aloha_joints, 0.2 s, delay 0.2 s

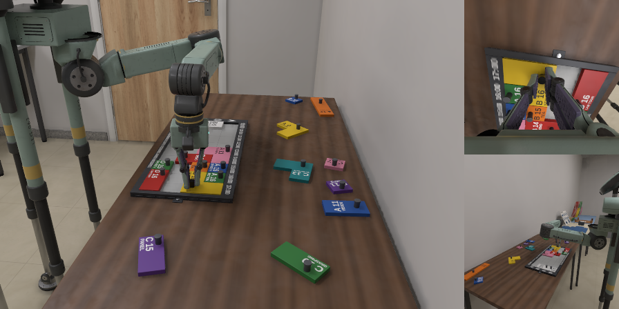R joints -27 99 86 119 80 89 -10, 579 -231 40, 0 0 -100, -99 -14 0, 12. Torso joints 547. Base. Camera 764 -1048 517, -9 89 -44, 99 11 1
[-0.473, 1.725, 1.497, 2.075, 1.398, 1.560, -0.175, 0.10, 0.547, 0.000, 0.000, 0.000]

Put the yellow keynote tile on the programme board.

[-0.473, 1.724, 1.499, 2.074, 1.399, 1.559, -0.173, 0.23, 0.547, 0.000, 0.000, 0.000]
